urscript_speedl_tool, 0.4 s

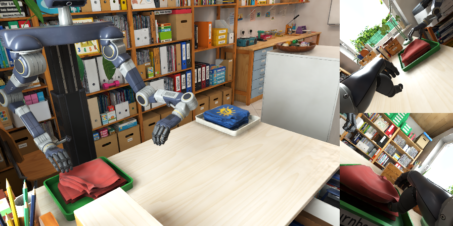R -473 640 946, 47 71 -53, 48 -71 -52, 56, tips 15 11 124, 21 82 125, 4 82 126, -13 82 122, -28 84 109. L -75 574 1050, -28 93 -25, 70 38 61, 27, tips 15 -26 124, 21 -67 125, 4 -68 125, -13 -68 122, -27 -70 109. Base. Camera 717, -2 38 92, 100 5 0

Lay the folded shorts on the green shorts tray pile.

speedl(in_tool([0.001, -0.030, -0.036, 0.00, 0.00, 0.00]), a=5) # right
rq_move(106) # right
set_thumb([0.000, 0.000, 0.000]) # right
set_index([0.000, 0.000, 0.000]) # right
set_middle([0.000, 0.000, 0.000]) # right
set_ring([0.000, 0.000, 0.000]) # right
set_little([0.000, 0.000, 0.000]) # right
speedl(in_tool([0.000, 0.000, 0.000, 0.00, 0.00, 0.00]), a=5) # left
rq_move(185) # left
set_thumb([0.000, 0.000, 0.000]) # left
set_index([0.000, 0.000, 0.000]) # left
set_middle([0.000, 0.000, 0.000]) # left
set_ring([0.000, 0.000, 0.000]) # left
set_little([0.000, 0.000, 0.000]) # left
set_base([0.000, 0.000, 0.000])
